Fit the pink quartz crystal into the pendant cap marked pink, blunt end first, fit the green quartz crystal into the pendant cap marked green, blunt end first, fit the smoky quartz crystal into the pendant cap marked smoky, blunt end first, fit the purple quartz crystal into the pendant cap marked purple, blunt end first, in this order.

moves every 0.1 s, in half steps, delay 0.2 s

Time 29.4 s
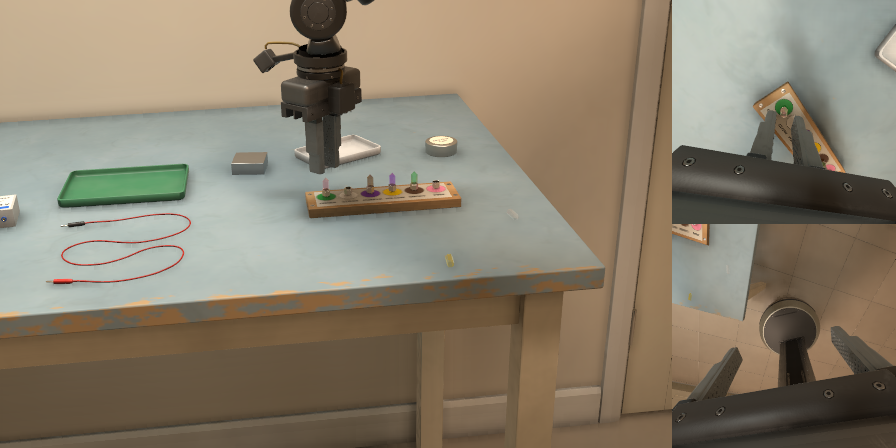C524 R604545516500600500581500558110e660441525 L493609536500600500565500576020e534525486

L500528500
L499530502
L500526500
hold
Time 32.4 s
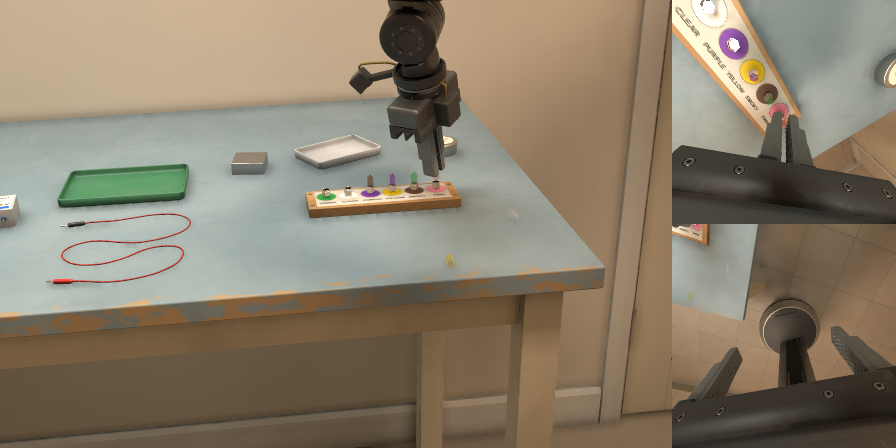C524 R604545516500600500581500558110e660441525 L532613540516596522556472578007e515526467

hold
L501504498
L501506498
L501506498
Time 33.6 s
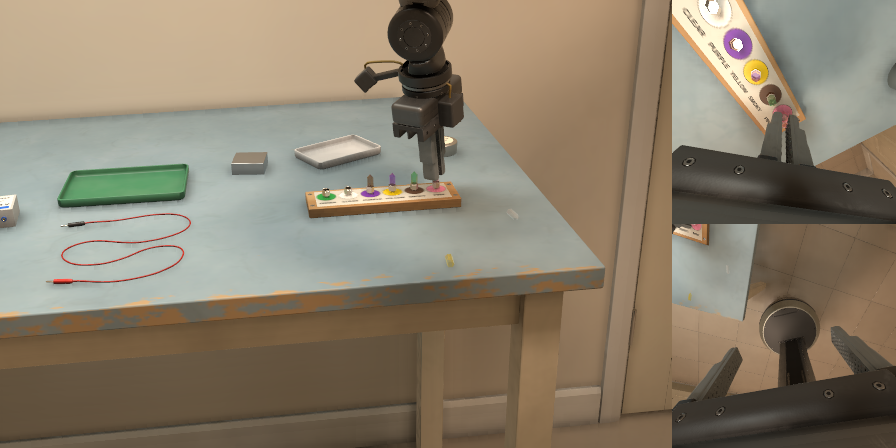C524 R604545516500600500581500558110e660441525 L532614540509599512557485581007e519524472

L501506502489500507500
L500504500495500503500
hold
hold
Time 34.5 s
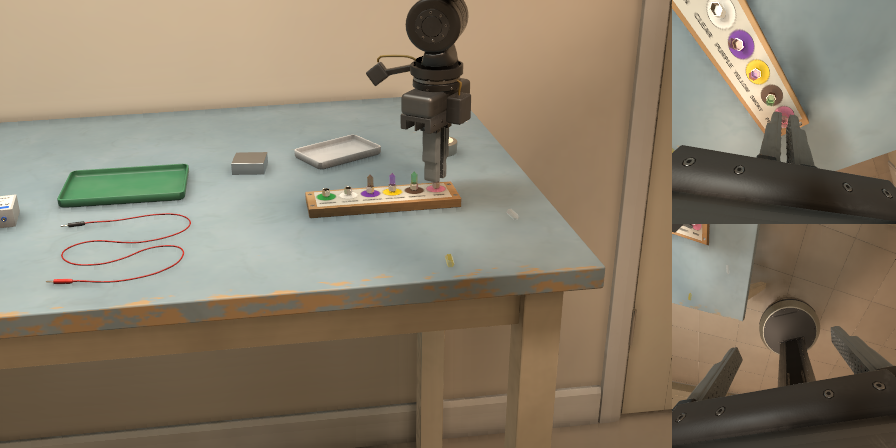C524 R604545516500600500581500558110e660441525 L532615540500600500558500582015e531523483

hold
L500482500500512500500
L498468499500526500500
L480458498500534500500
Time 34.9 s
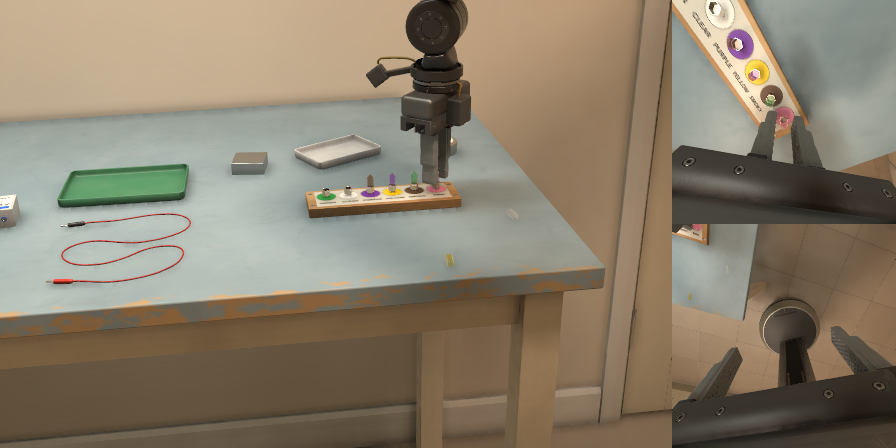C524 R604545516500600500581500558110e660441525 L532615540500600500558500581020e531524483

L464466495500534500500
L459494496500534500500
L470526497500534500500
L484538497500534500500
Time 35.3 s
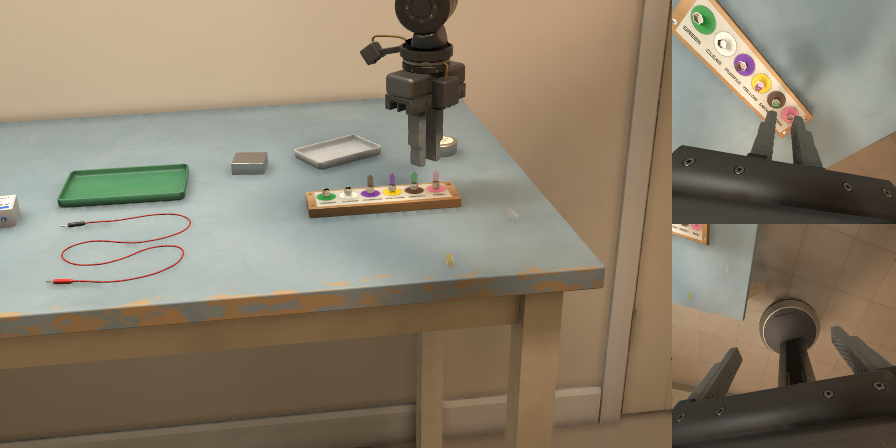C524 R604545516500600500581500558110e660441525 L527608540500600500575500566020e529518482

L494532498500532500500
L500516500500520500500
hold
hold
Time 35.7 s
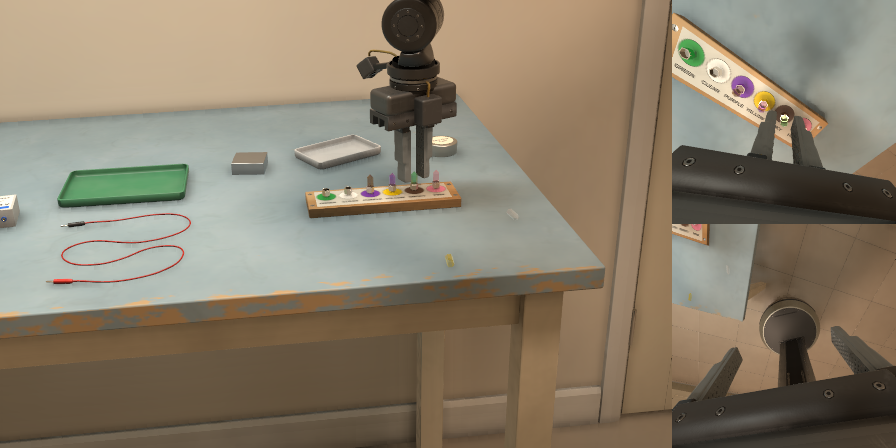C524 R604546516500600500581500558110e660441525 L524615539500600500588500547020e529521483

hold
hold
L500500500500500500480
hold
hold
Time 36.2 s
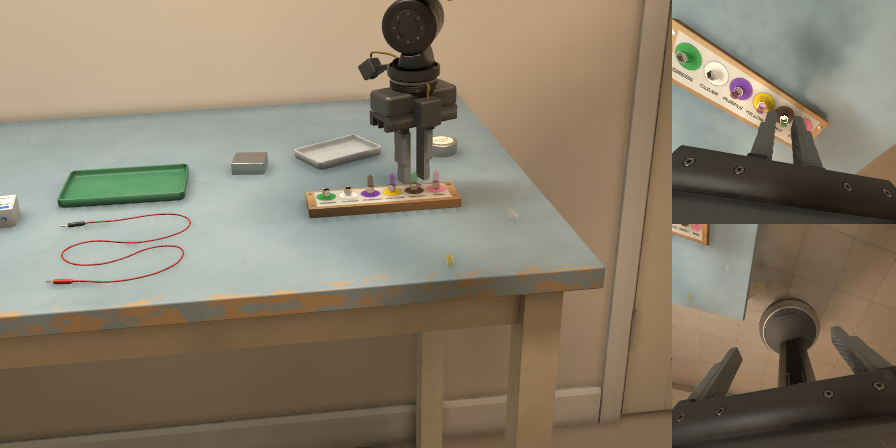C524 R604545516500600500581500558110e660441525 L524615539500600500589500546020e530521483

hold
hold
hold
L500486500
L498472499
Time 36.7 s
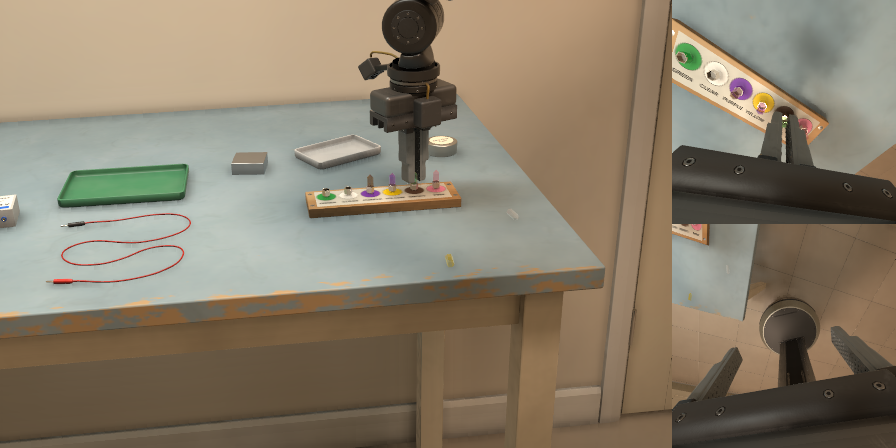C524 R604545516500600500581500558110e660441525 L524615539500600500589500546007e530521483

L482458497504492495500e477468485
L460456494507482490500
L428468490510478488500
L407488490510478488500
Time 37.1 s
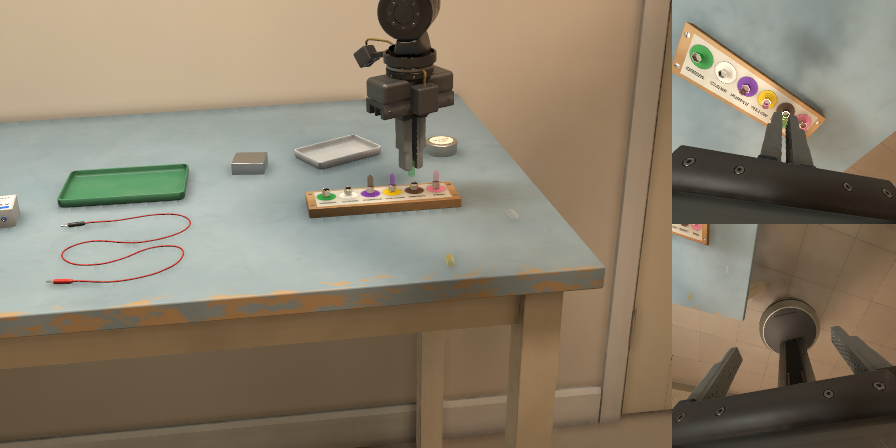C524 R604545516500600500581500558110e660441525 L522609539502600502587497549007e528518482

L397500489510478486500
L403504489510476486500
L419512492512476489500
L440524492511478491500
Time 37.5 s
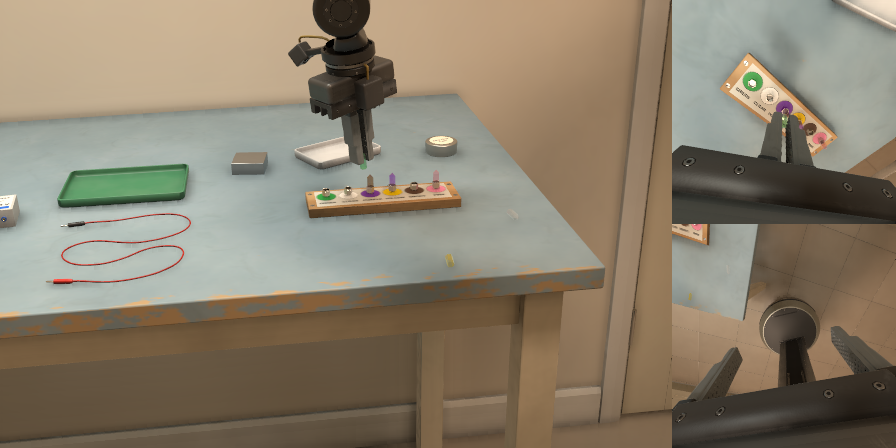C524 R604545516500600500581500558110e660441525 L504606537511599509577486562007e523518476

L466530496510478488500
L486528498510478488500e484528478
L498518501506486494500e481510480
Le490500486
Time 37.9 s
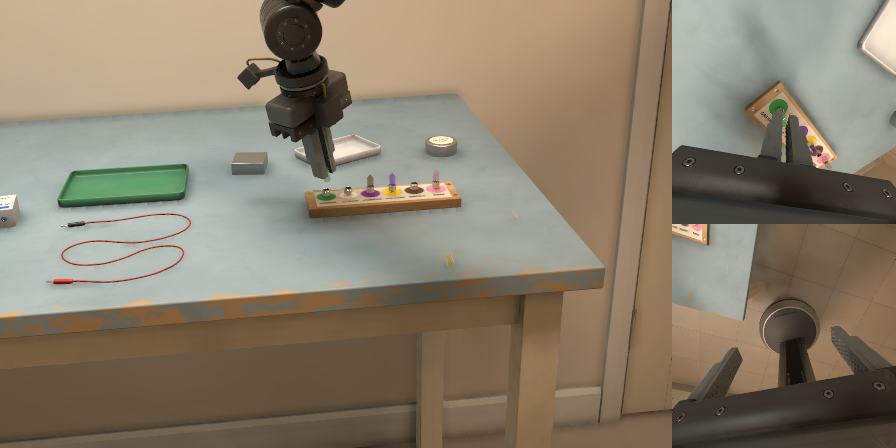C524 R604545516500600500581500558110e660441525 L493611536517597519565475572007e522526475

hold
hold
hold
hold
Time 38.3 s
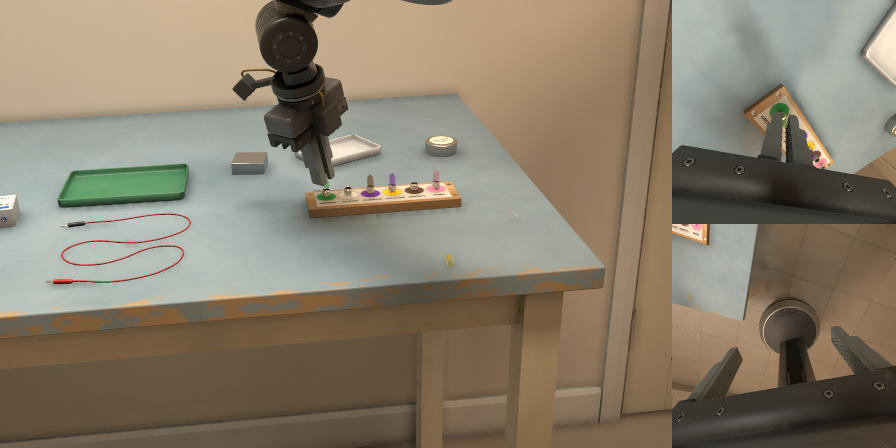C524 R604545516500600500581500558110e660441525 L493613536517596521561473574007e520527473

L501504498
L501506498
L501506498
L499504498
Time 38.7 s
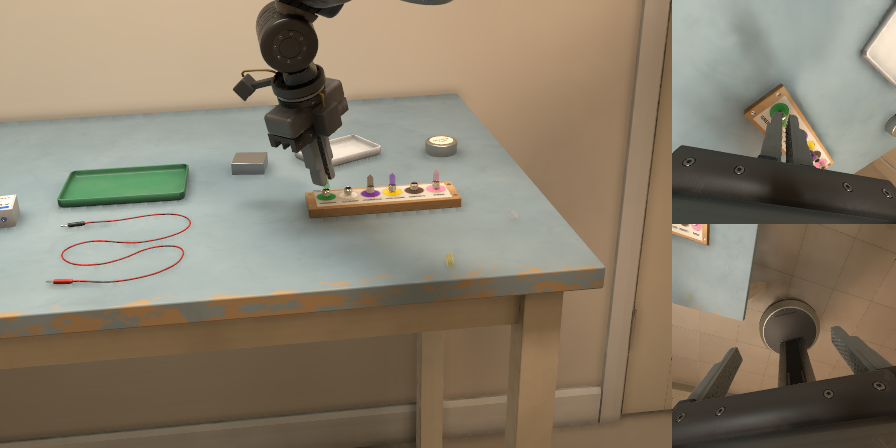C524 R604545516500600500581500558110e660441525 L493613536517596521561473574007e520527473

hold
L497504495495500503500
L499506498486500510500
L501506498478500518500
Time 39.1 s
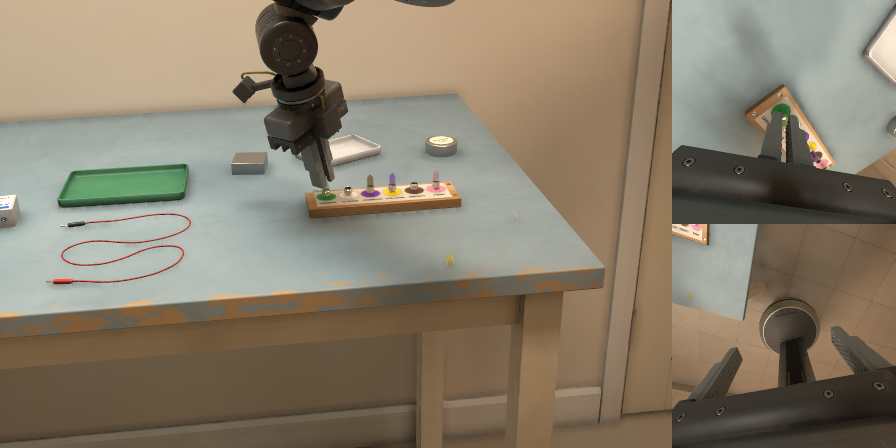C524 R604545516500600500581500558110e660441525 L493613535517596521561473574007e519528473

L502506501475498522500
L502508501475500520500
L502508501481500515500
L502508501489500509500
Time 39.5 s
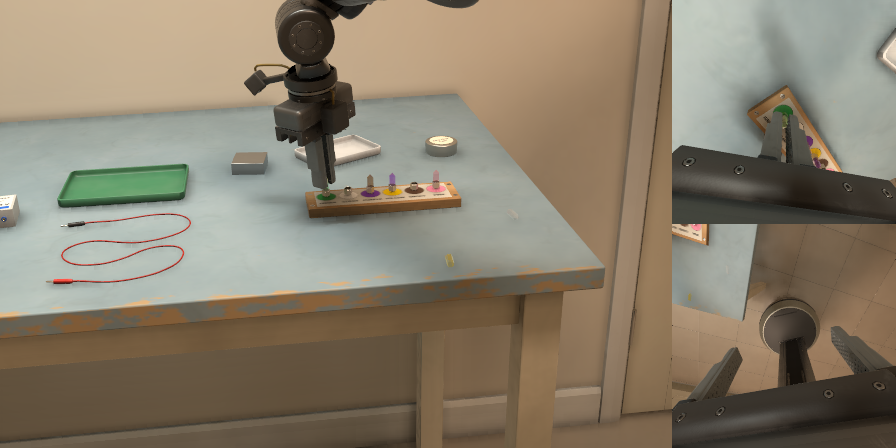C524 R604545516500600500581500558110e660441525 L493614536506600507563490577007e528529481

L500504500
L500504500499500502500
hold
hold
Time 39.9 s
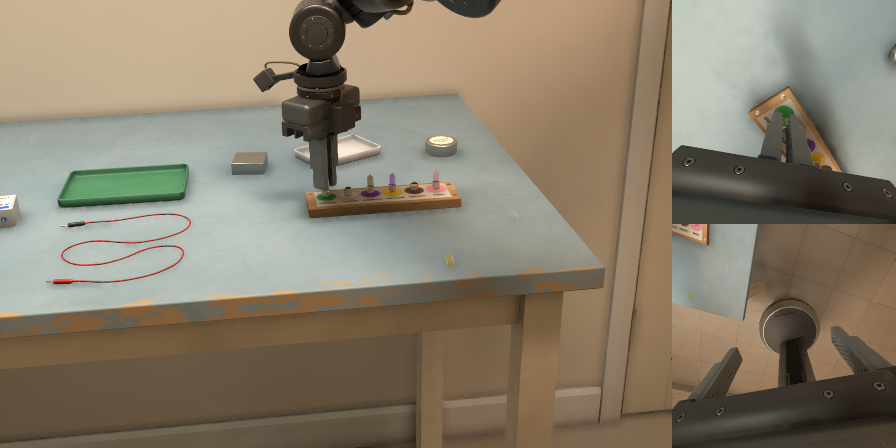C524 R604545516500600500581500558110e660441525 L493615536500600501564499577007e536532486

L500504500500500500513
hold
hold
hold
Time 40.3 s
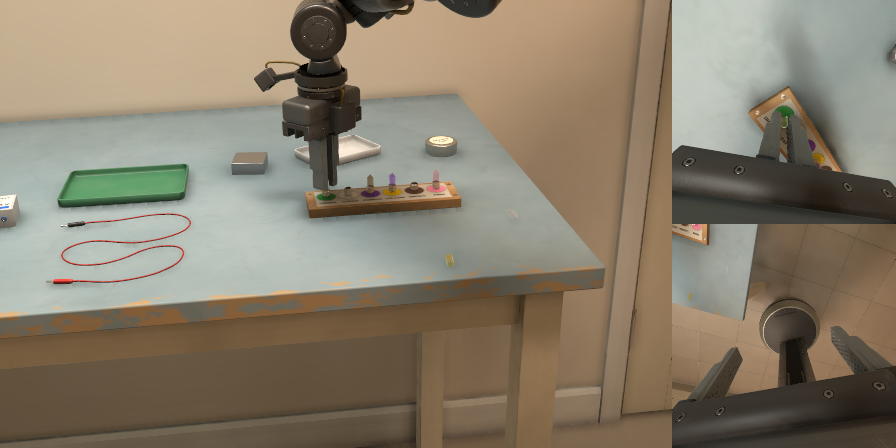C524 R604545516500600500581500558110e660441525 L493615536500600500564500577017e536532486

hold
hold
hold
L500486500500514500500
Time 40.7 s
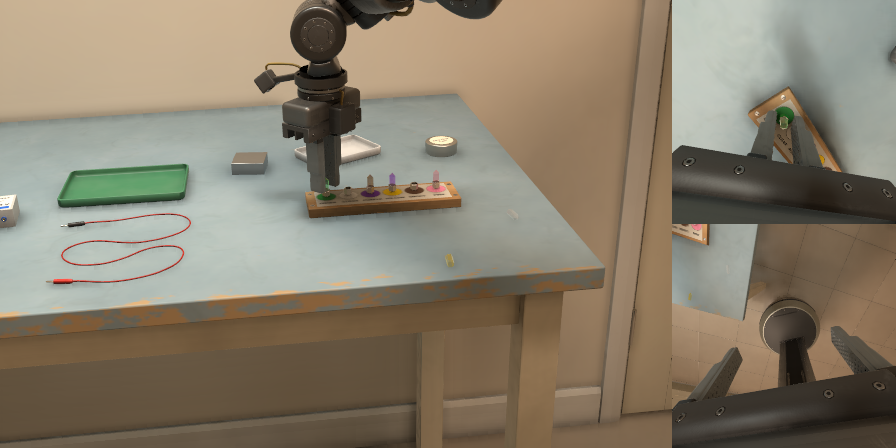C524 R604545516500600500581500558110e660441525 L493616536500600500564500577020e536533486

L502470501500528500500
L518458501500536500500
L539462502498536499500
L561476506500536500500
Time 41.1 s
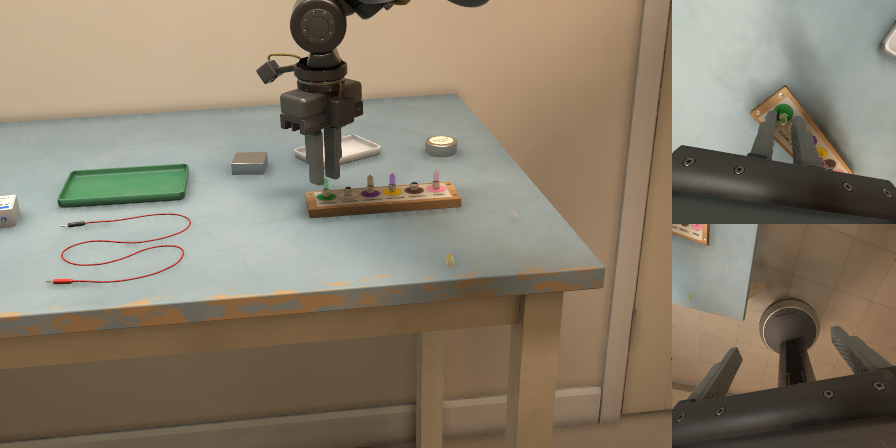C524 R604545516500600500581500558110e660441525 L494612536500600500573500569020e535529486

L571496507500536500500
L559516505500536500500
L537532503498536499500
L516536501499536498500
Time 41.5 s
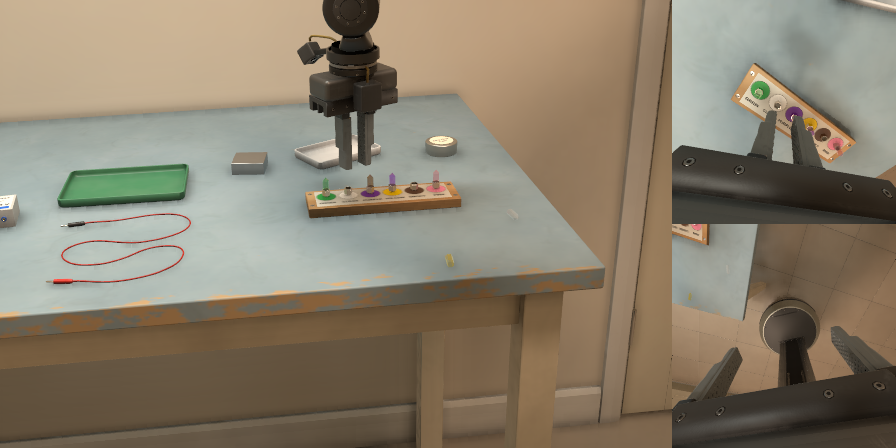C524 R604545516500600500581500558110e660441525 L506609537500600500588500548020e529519482

L506530502501534498500
L502516501500522500500e503516503
L500506500
L500500500
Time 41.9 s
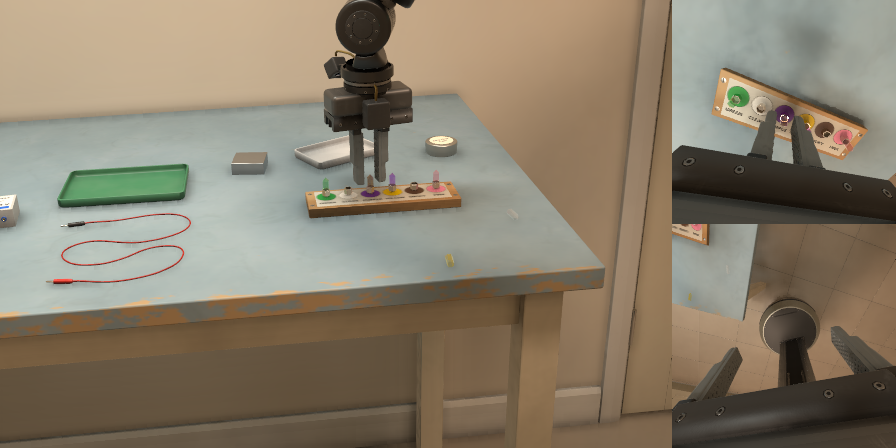C524 R604545516500600500581500558110e660441525 L509615538500600500597500526020e530521483

hold
hold
L500500500500500500480
hold
hold
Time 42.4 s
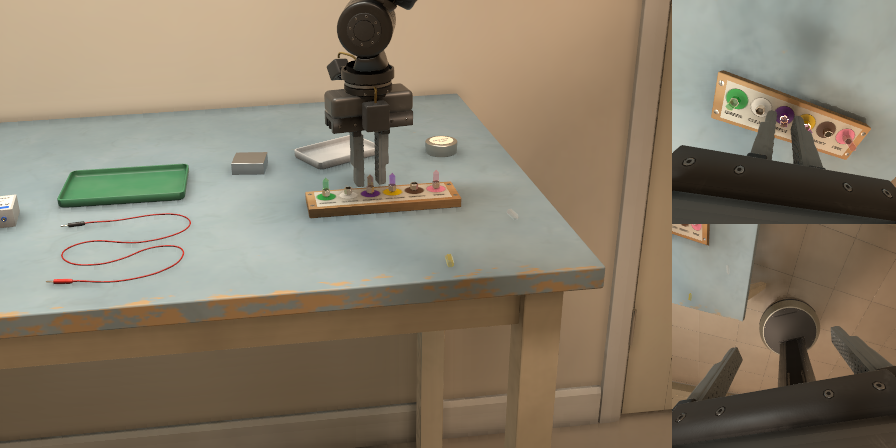C524 R604545516500600500581500558110e660441525 L509615538500600500597500524020e530523483

hold
hold
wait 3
L500486500
L502474499502498499500
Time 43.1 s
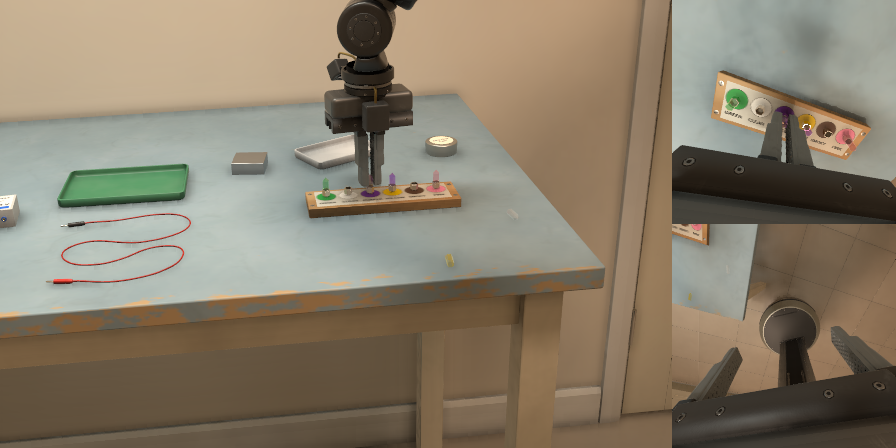C524 R604545516500600500581500558110e660441525 L509615538500600500597500524007e530523483

L513460500504492493500
L529458502505488485500
L551470505506484481500
L569488508508484481500
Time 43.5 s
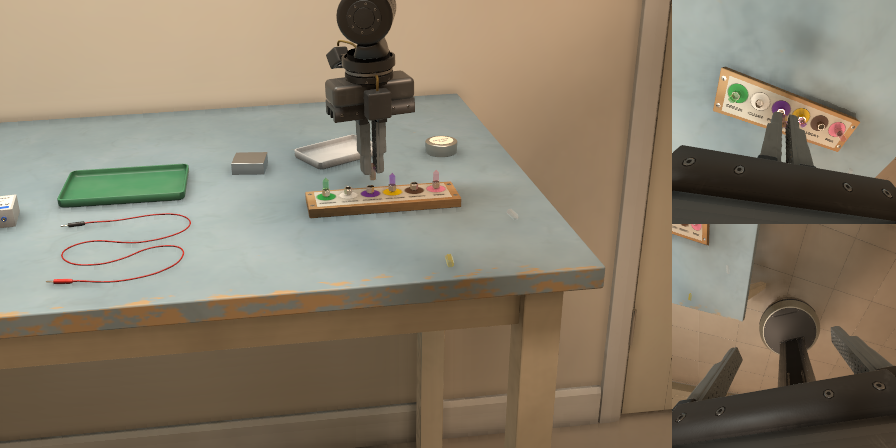C524 R604545516500600500581500558110e660441525 L510610538503600502596497528007e528519481

L563510507508484481500
L547524504506484479500
L525530501506484479500
L508528500508484481500
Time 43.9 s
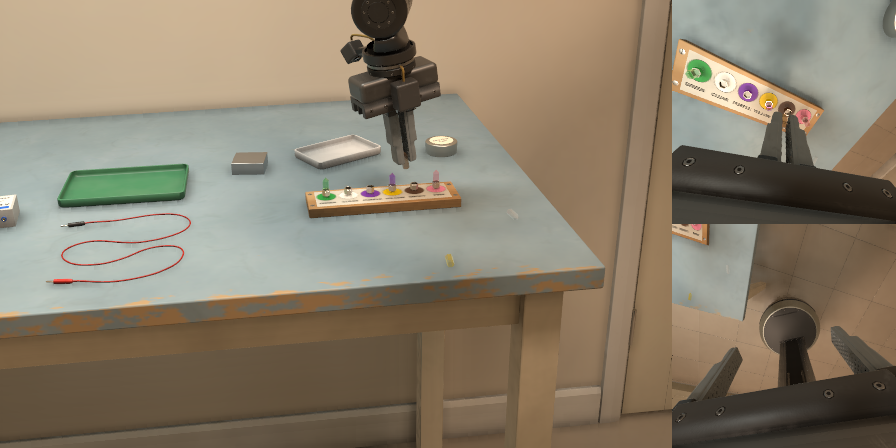C524 R604545516500600500581500558110e660441525 L522608539515599507591483538007e523518477

L500516500505490489500
L500506500
hold
hold
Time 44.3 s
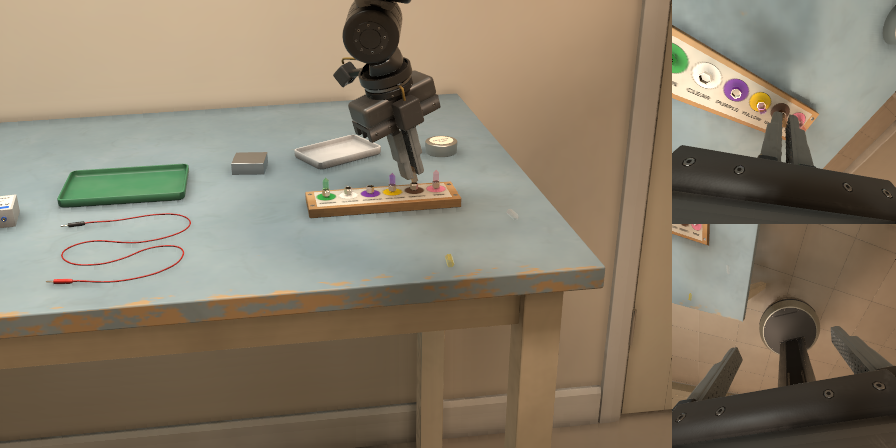C524 R604545516500600500581500558110e660441525 L524613539524596513585472544007e519524473

hold
L498504499
L499506498
L499506498
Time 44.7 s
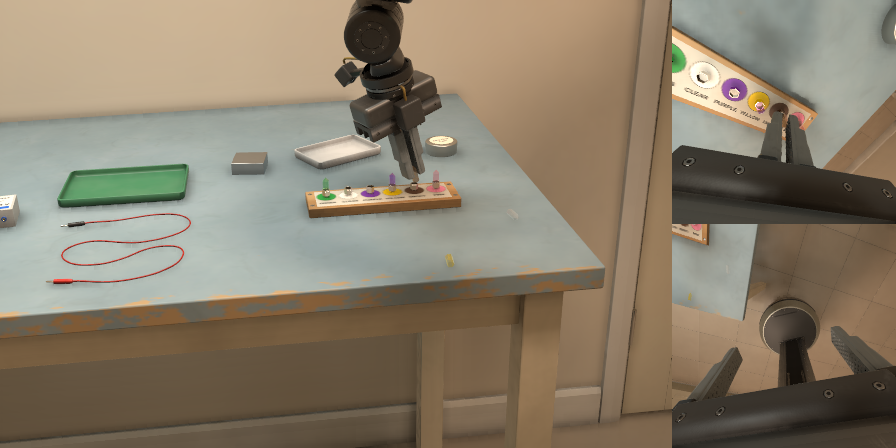C524 R604545516500600500581500558110e660441525 L524613539524596513585473544007e519524473

hold
L497504497
L495504496496500505500
L497504497492500514500
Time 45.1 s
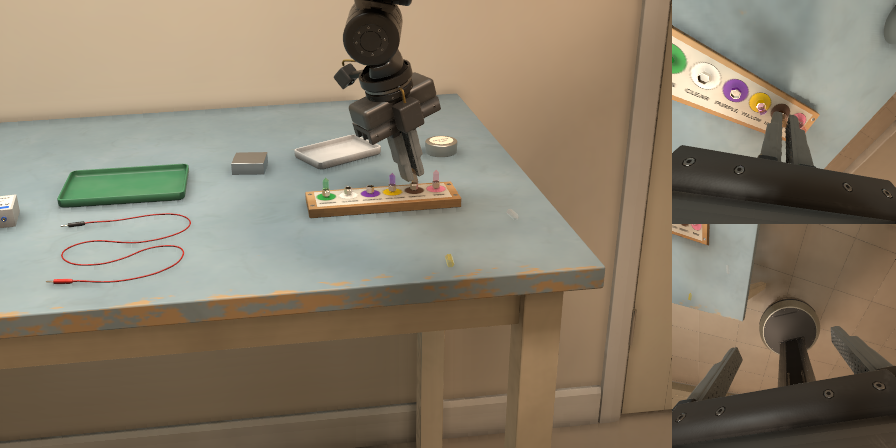C524 R604545516500600500581500558110e660441525 L524614539524596513585472544007e519525473

L500506500486500525500
L502506501485500529500
L502506501485500527500
L502508501490500520500
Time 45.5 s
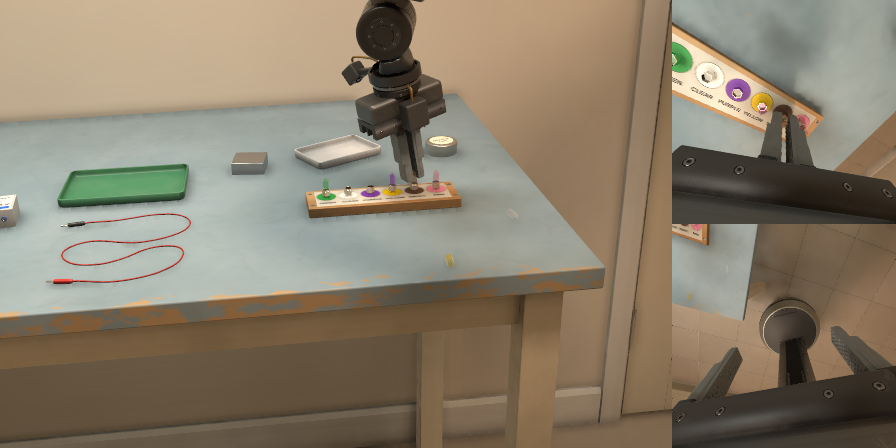C524 R604545516500600500581500558110e660441525 L524614539513599507588485545007e522524476

L502508501494500513500
hold
hold
hold
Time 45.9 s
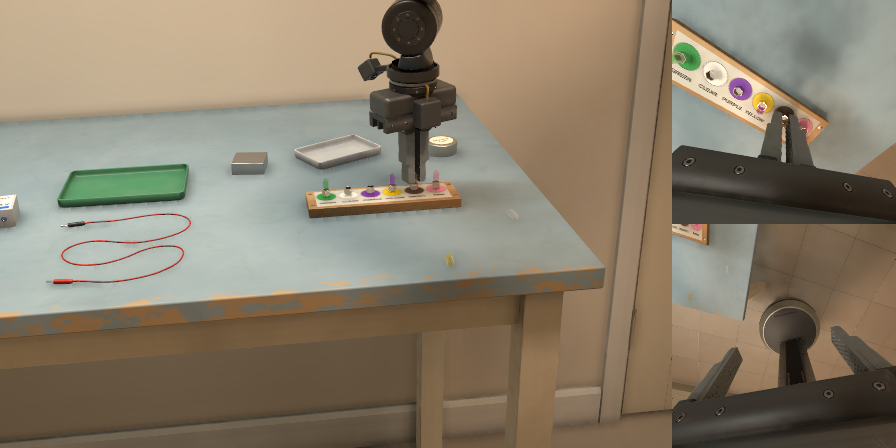C524 R604545516500600500581500558110e660441525 L524615539500600501589500546007e529523482

L500504500500500500513
hold
hold
hold
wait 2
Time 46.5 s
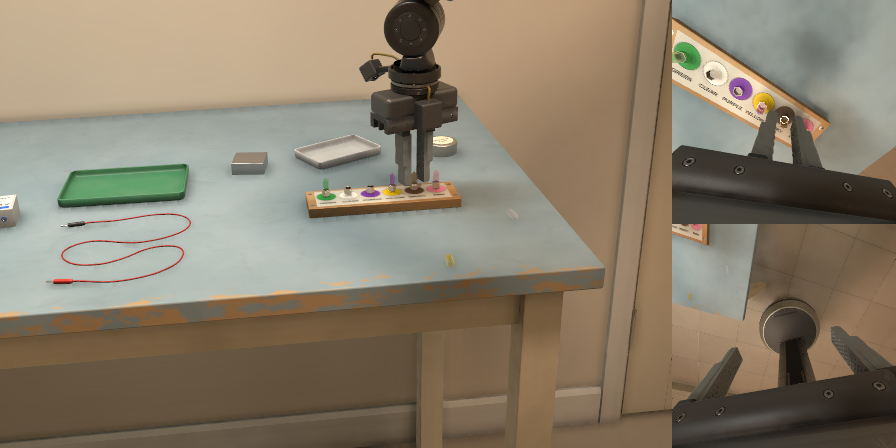C524 R604545516500600500581500558110e660441525 L524616539500600500589500546020e529523482

hold
hold
L500484500500510500500
L496468499500520500500e497466497
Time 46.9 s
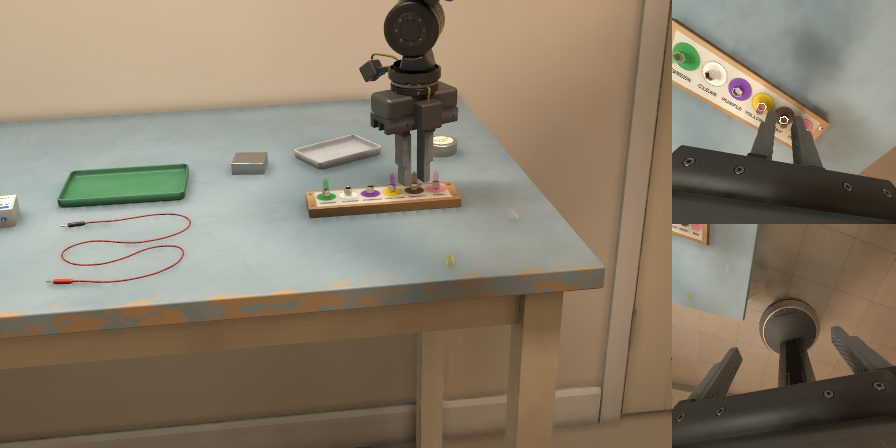C524 R604545516500600500581500558110e660441525 L524616539500600501589500546020e529523482

L480458498500526500500
L464464495500526500500
L462494495498526499500
L468524496498526499500
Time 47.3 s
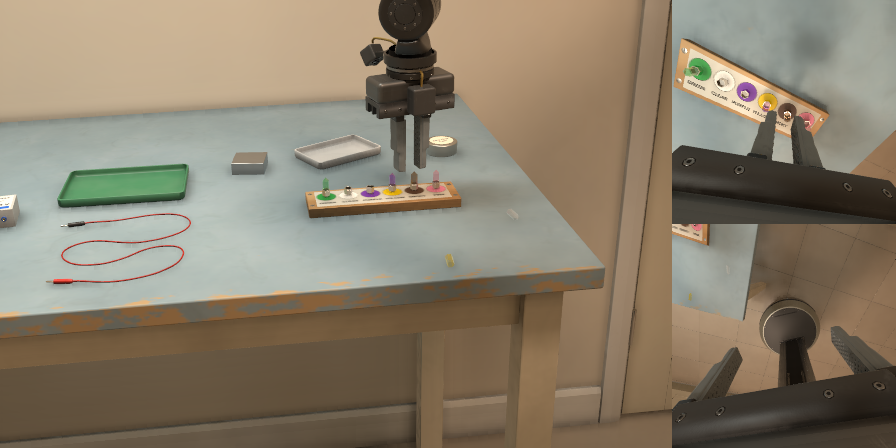C524 R604545516500600500581500558110e659440525 L522610539500600501594500534020e529518482

L484538499500526500500
L494532500500524500500
L500516500500516500500
hold
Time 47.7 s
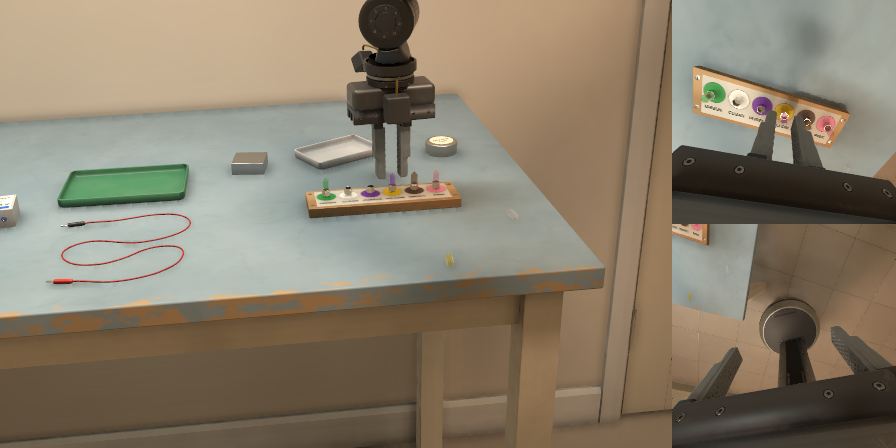C524 R604546516500600500581500558110e659440525 L516614538501600500599499516020e529520482

hold
hold
L502500501
L502500501500500500480
L502500501
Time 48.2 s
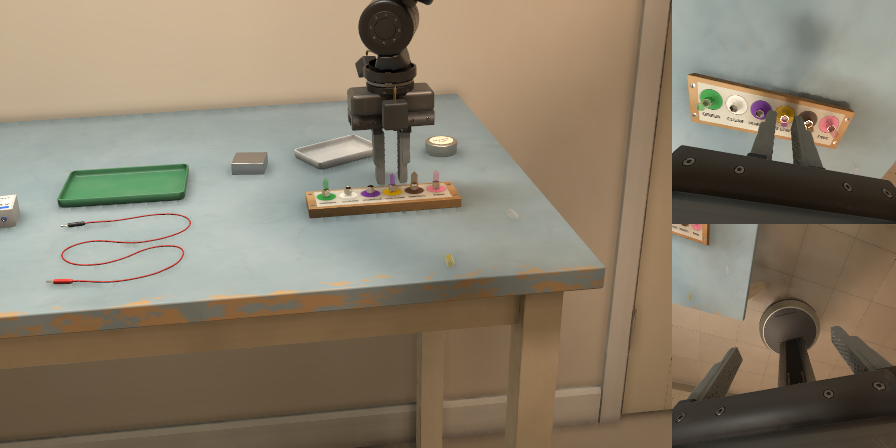C524 R604545516500600500581500558110e659440525 L516615538501600500599499511020e530521483

hold
hold
hold
hold
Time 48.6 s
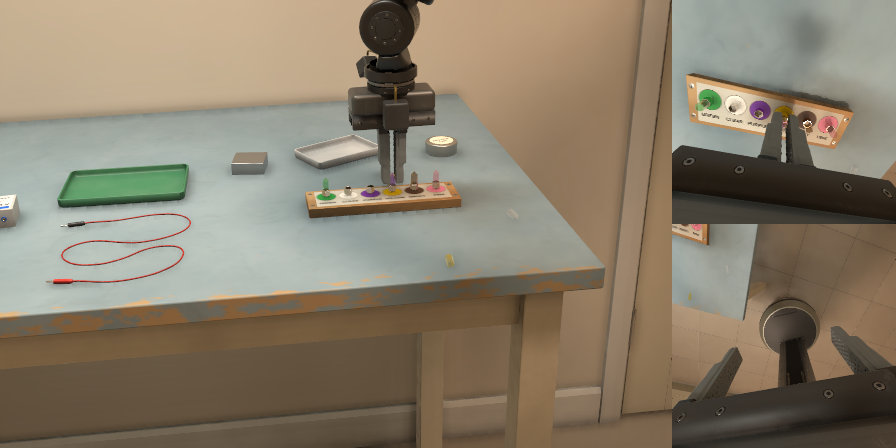C524 R604545516500600500581500558110e659440525 L517615539501600500599499511007e530521483

L500488500
L498472499
L488458498503494490500
L474456496504490480500
L462482495506486475500
L461512497506488475500e505536504
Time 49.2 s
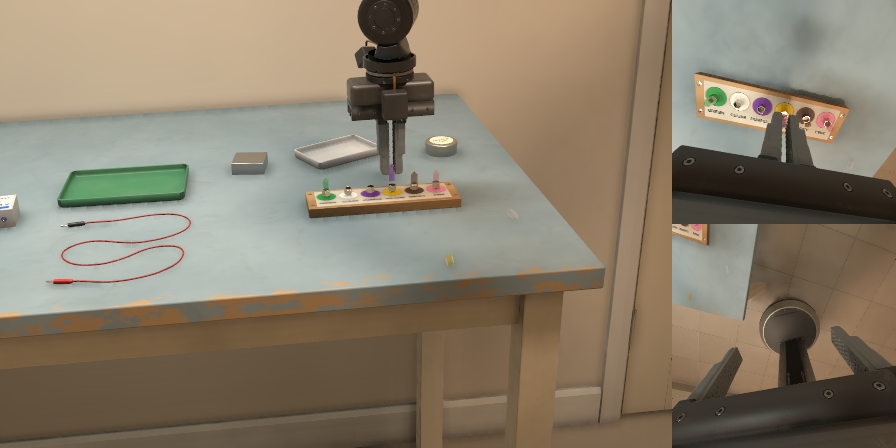C524 R604545516500600500581500558110e659440525 L516610539502600500599498512007e529518482

L474532496504488474500e514550508
L489530501505488476500e512550508
L498516501503492484500
hold
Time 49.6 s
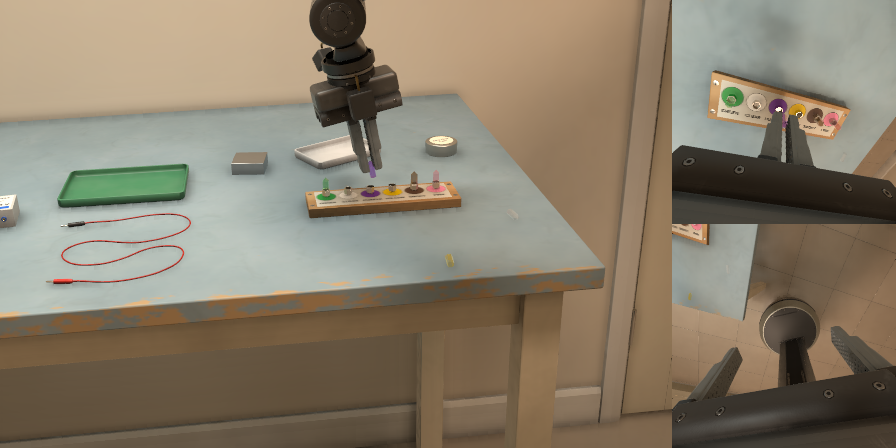C524 R604546516500600500581500558110e660441525 L509611537520598505596479521007e529523482

hold
L501500498
hold
hold
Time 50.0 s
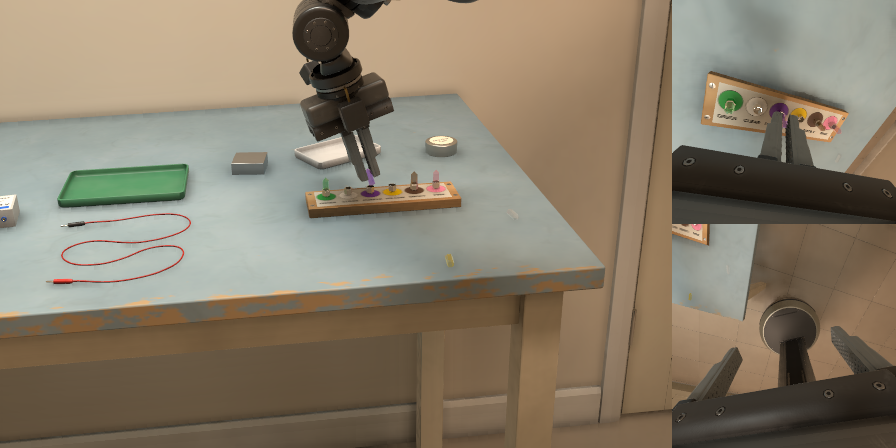C524 R604545516500600500581500558110e660441525 L509613538527596507593472524007e531528483

hold
L500502500
L498504499
L498506499
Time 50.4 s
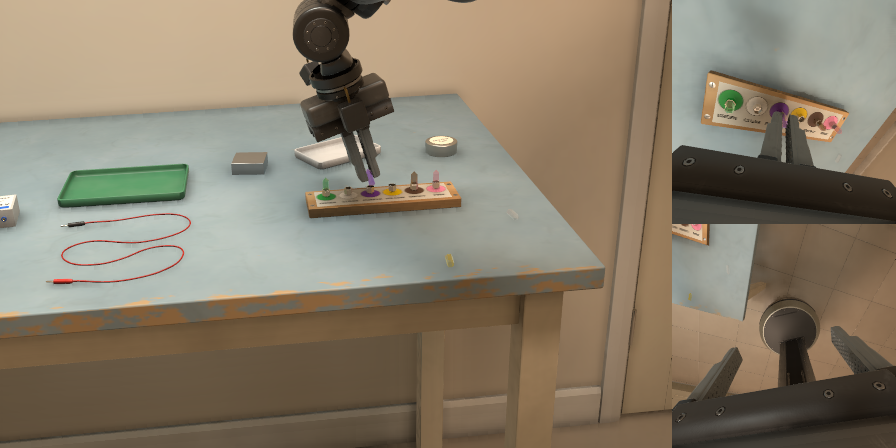C524 R604545516500600500581500558110e660441525 L509613538527596507593472524007e530528483

L496504499
L496502499501500502500
L496502499500500506500
L498504499495500515500
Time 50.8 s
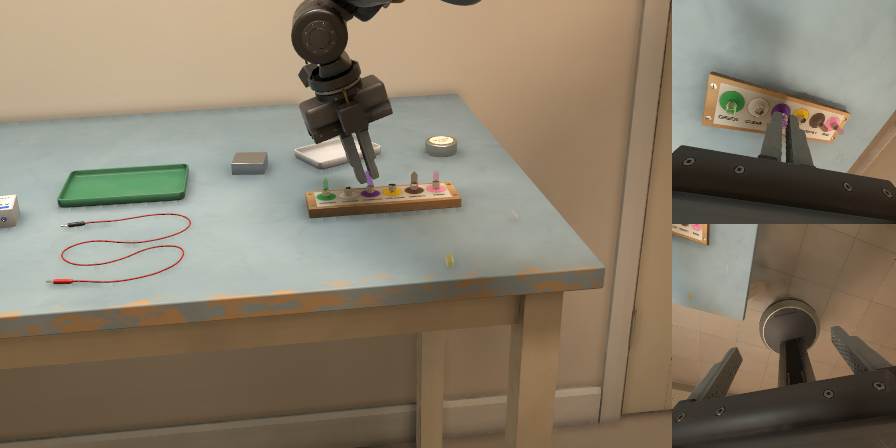C524 R604545516500600500581500558110e660441525 L508613537527596507593472524007e531528483

L500504500492500527500
L502504501492500533500
L502506501493500529500
L502508501496500520500
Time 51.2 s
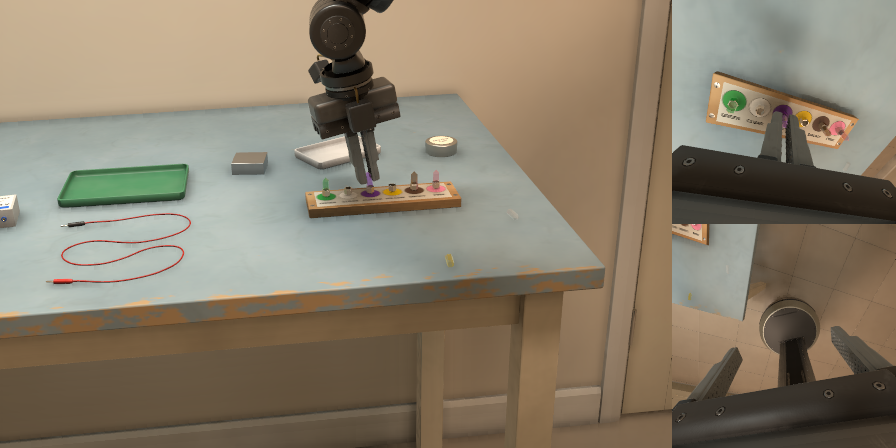C524 R604545516500600500581500558110e660441525 L509614538514599503596486524007e530527483

L502506501496500513500
hold
hold
hold
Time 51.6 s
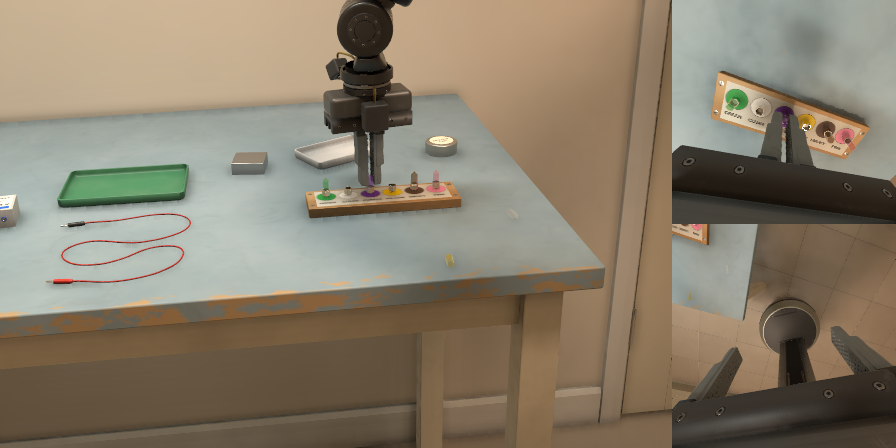C524 R604545516500600500581500558110e660441525 L509615538500600500597500524007e530524483

hold
L500502500500500500513
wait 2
L500502500
hold
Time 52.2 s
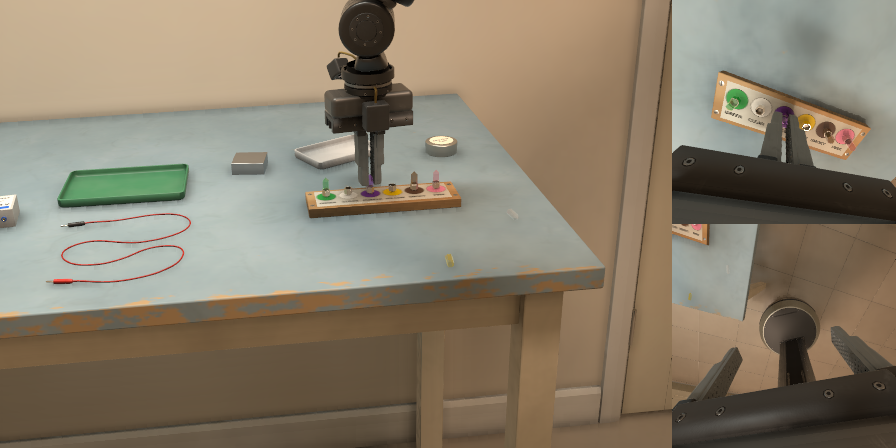C524 R604545516500600500581500558110e660441525 L509615538500600500597500525012e530524483

hold
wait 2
L500484500
L501464498
L502436499
